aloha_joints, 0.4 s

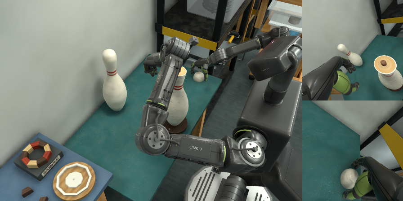R joints 52 88 -75 120 -140 52 -111, 407 -417 23, -1 0 -100, 96 -29 -1, 80, tips 15 -1 124, 24 94 125, 7 94 125, -10 40 66, -22 39 59. L joints 110 30 -64 104 86 -98 53, 436 59 394, -1 0 -100, -93 36 0, 35, tips 15 -22 124, 23 -71 125, 7 -72 125, -10 -40 66, -22 -39 60. Torso joints 279. Base. Camera 78 777 1128, 32 -59 -74, -88 -47 -1
[1.920, 0.528, -1.123, 1.808, 1.497, -1.712, 0.924, 0.36, 0.015, -0.022, 0.124, 0.023, -0.071, 0.125, 0.007, -0.072, 0.125, -0.010, -0.040, 0.066, -0.022, -0.039, 0.060, 0.904, 1.542, -1.317, 2.097, -2.441, 0.901, -1.931, 0.83, 0.015, -0.001, 0.124, 0.024, 0.094, 0.125, 0.007, 0.094, 0.125, -0.010, 0.040, 0.066, -0.022, 0.039, 0.059, 0.279, 0.000, 0.000, 0.000]

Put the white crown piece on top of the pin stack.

[1.833, 0.692, -1.188, 1.849, 1.400, -1.661, 0.898, 0.36, 0.015, -0.022, 0.124, 0.024, -0.071, 0.125, 0.007, -0.072, 0.125, -0.010, -0.040, 0.065, -0.021, -0.039, 0.060, 0.900, 1.540, -1.319, 2.091, -2.446, 0.895, -1.928, 0.83, 0.015, -0.001, 0.124, 0.024, 0.094, 0.125, 0.007, 0.094, 0.125, -0.010, 0.040, 0.066, -0.021, 0.039, 0.059, 0.279, 0.000, 0.000, 0.000]
